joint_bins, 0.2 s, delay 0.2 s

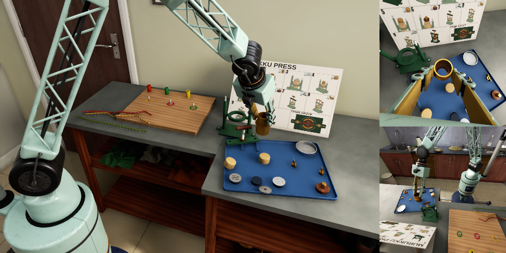R joints 56 25 109 40 26 -68, 566 -632 193, 46 -18 -87, -37 -93 0, 55. Torso joints 21. Base. Camera -412 -680 806, 77 29 -57, 33 -94 -3

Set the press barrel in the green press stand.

118 123 131 129 133 120 65 128 128 128 128
